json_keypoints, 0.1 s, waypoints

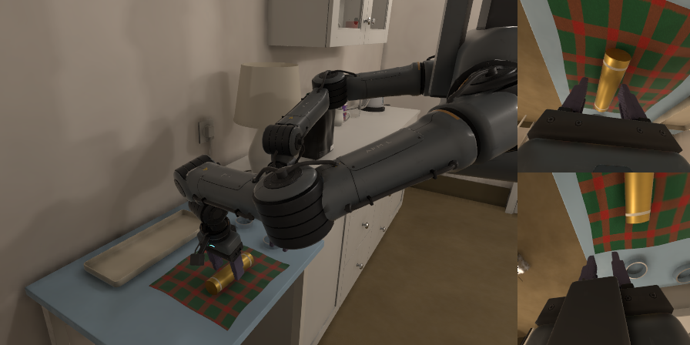R 425 69 71, 0 0 -100, 97 -24 0, 30. L 519 196 52, -6 -29 -96, 97 -23 1, 56. Base. Camera 188 866 603, 33 -87 -37, -93 -36 1
{"right": {"points": [424.9, 68.7, 191.0, 400.4, 75.1, 71.0, 449.1, 63.3, 70.9]}, "left": {"points": [526.8, 230.8, 166.6, 556.1, 187.4, 52.1, 482.2, 205.2, 51.7]}, "base": [0.0, 0.0, 0.000]}

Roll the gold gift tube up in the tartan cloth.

{"right": {"points": [424.7, 71.6, 186.9, 400.5, 78.3, 67.0, 449.2, 66.6, 66.9]}, "left": {"points": [515.9, 244.2, 175.4, 533.6, 210.9, 58.8, 485.0, 222.8, 58.7]}, "base": [0.0, -0.3, 0.000]}
